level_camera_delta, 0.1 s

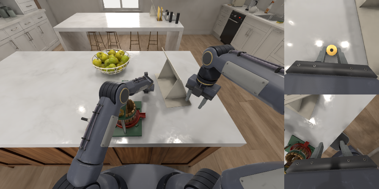R 238 405 329, 0 100 0, 70 0 -72, 53. L 35 660 657, 4 86 52, 100 0 -8, 32. Base. Head 0 47. Camera 683, 0 73 68, 100 0 0

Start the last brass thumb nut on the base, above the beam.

R500500500 L501479500500500500468 B500500500 E500500
